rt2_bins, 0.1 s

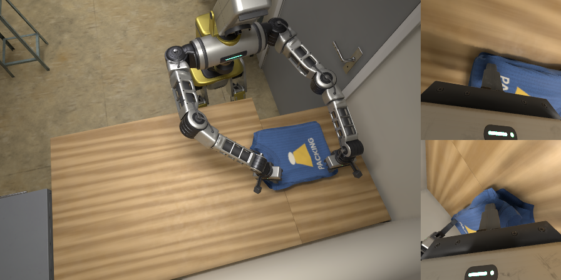R 601 23 60, 30 46 -84, -45 -71 -55, 0. L 644 280 61, 12 -2 -99, -14 -99 1, 0. Base. Camera 748 -375 1223, -34 16 -93, 36 93 3

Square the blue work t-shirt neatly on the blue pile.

0 128 128 128 128 128 128 254 128 131 128 128 128 128 255 128 128 128
